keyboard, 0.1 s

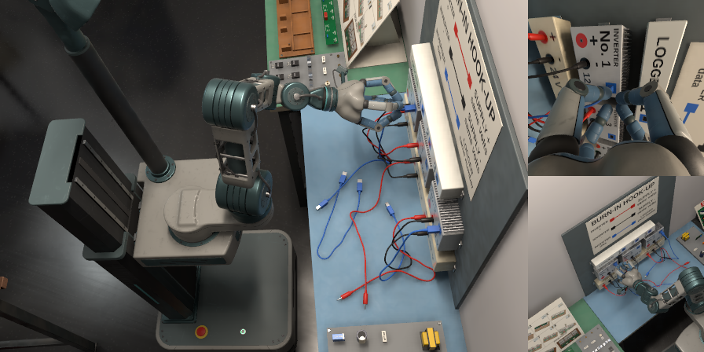R 157 1114 788, 96 28 0, 20 -69 -70, 16, tips 0 -23 154, 13 0 150, 0 13 150, -22 0 154. Base. Camera 1377, -14 87 48, 99 16 0

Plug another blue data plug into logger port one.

> a15 r1 s1 k3 q1 j1 z17 thumb 0 -5 1 index 5 0 2 middle 0 5 2 ring -4 0 1
